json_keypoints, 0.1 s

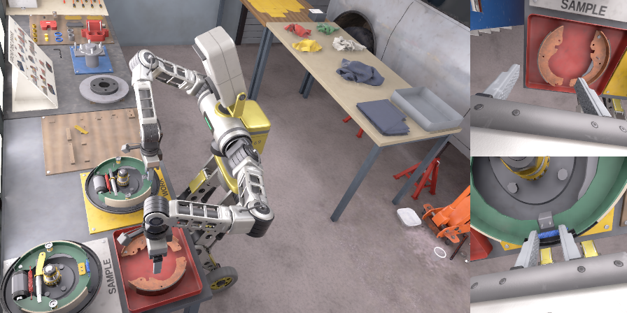R 345 42 98, 0 0 -100, 2 -100 0, 33. L 421 454 205, 0 0 -100, -7 -100 0, 90. Base. Camera 572 998 1165, -38 -62 -68, -91 37 18
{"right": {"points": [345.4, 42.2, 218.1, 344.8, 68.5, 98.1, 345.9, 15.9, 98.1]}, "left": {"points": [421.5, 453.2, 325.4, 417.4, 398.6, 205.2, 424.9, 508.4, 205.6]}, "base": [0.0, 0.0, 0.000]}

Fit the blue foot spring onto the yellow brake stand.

{"right": {"points": [345.4, 42.2, 218.1, 344.4, 74.6, 98.1, 346.3, 9.9, 98.0]}, "left": {"points": [421.7, 453.2, 325.5, 417.6, 398.7, 205.4, 425.1, 508.5, 205.7]}, "base": [-0.1, -0.1, 0.000]}
